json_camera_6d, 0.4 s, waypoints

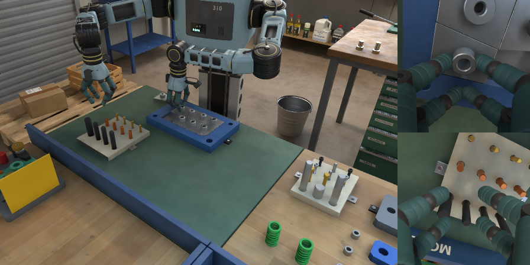R -337 -116 1115, -1 82 57, 97 15 -21, 28, tips 19 -22 131, 19 22 131, -19 21 131, -19 -21 131. L -82 -106 1269, -6 80 60, -39 54 -75, 18, tips 19 17 131, 19 -17 131, -19 -6 127, -19 5 127. Base. Camera 1570, 1 -82 -57
{"right": {"position": [-0.337, -0.116, 1.115], "rotation": [0.258, -0.552, 0.793, 0.966, 0.154, -0.207], "gripper": 0.028, "thumb": [0.019, -0.022, 0.131], "index": [0.019, 0.022, 0.131], "middle": [-0.019, 0.021, 0.131], "ring": [-0.019, -0.021, 0.131]}, "left": {"position": [-0.082, -0.106, 1.269], "rotation": [0.918, 0.278, -0.284, -0.393, 0.536, -0.747], "gripper": 0.018, "thumb": [0.019, 0.017, 0.131], "index": [0.019, -0.017, 0.131], "middle": [-0.019, -0.006, 0.127], "ring": [-0.019, 0.005, 0.127]}, "base": [0.000, 0.000, 0.000]}

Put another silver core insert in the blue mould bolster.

{"right": {"position": [-0.337, -0.117, 1.115], "rotation": [0.258, -0.552, 0.793, 0.966, 0.155, -0.207], "gripper": 0.027, "thumb": [0.019, -0.022, 0.131], "index": [0.019, 0.022, 0.131], "middle": [-0.019, 0.021, 0.131], "ring": [-0.019, -0.021, 0.131]}, "left": {"position": [-0.084, -0.123, 1.260], "rotation": [0.914, 0.282, -0.290, -0.401, 0.535, -0.744], "gripper": 0.028, "thumb": [0.019, 0.021, 0.131], "index": [0.019, -0.022, 0.131], "middle": [-0.019, -0.013, 0.128], "ring": [-0.019, 0.012, 0.128]}, "base": [0.000, 0.000, 0.000]}
